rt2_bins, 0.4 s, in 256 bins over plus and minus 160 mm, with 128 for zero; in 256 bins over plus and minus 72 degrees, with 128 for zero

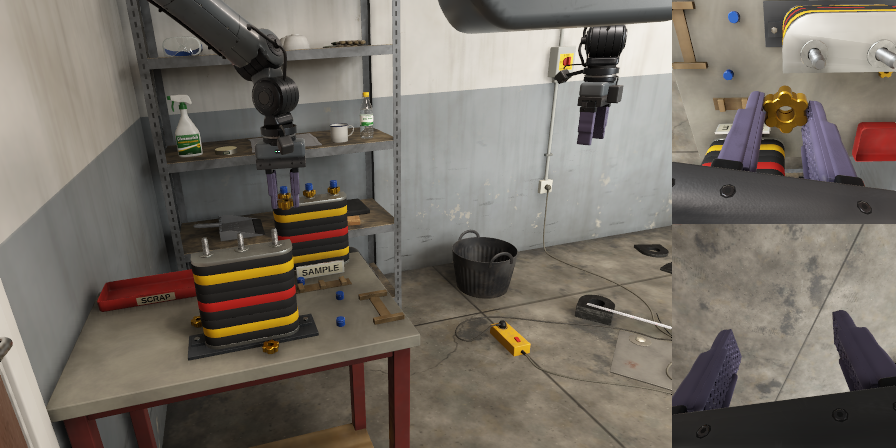R 360 -300 348, 0 0 -100, 65 -76 0, 76. L 238 410 286, 0 1 -100, 2 100 1, 33. Base. Camera -668 359 573, 93 -5 -36, -7 -100 -5

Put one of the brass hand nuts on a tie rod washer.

0 128 128 128 128 128 128 49 105 204 124 127 128 171 255 128 128 128
